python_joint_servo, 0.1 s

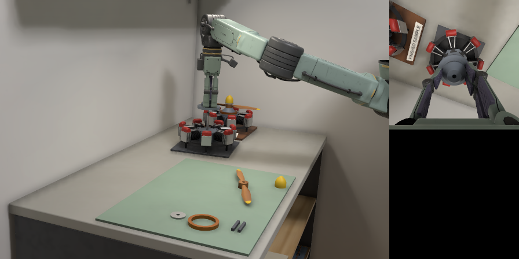R joints -36 106 83 79 75 100 109, 799 -48 164, 0 0 -100, -44 90 0, 50. Torso joints 618. Base. Camera 262 1408 442, 36 -90 -24, -92 -38 5
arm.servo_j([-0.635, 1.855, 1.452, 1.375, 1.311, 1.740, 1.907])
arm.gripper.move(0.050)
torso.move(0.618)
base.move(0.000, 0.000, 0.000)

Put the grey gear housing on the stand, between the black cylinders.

arm.servo_j([-0.636, 1.849, 1.455, 1.380, 1.315, 1.734, 1.906])
arm.gripper.move(0.039)
